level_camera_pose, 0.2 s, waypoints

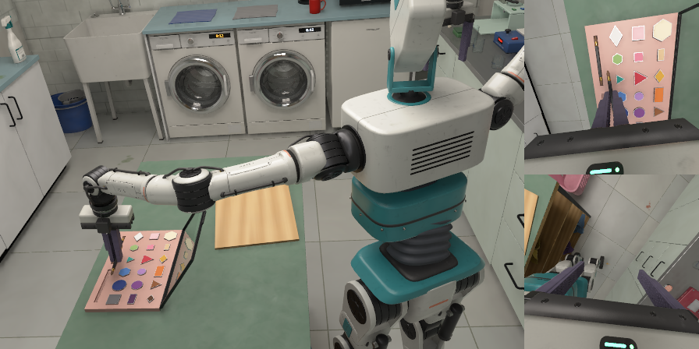R 505 571 1421, 0 100 0, 93 0 37, 128. L -485 906 1009, -8 100 1, 100 8 0, 7. Base. Camera 963, -5 55 83, 100 8 0
R626643605500600500593500537128 L379726502492600501600508500007 B500500500

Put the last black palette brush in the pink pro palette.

L374729492492600499600508496000
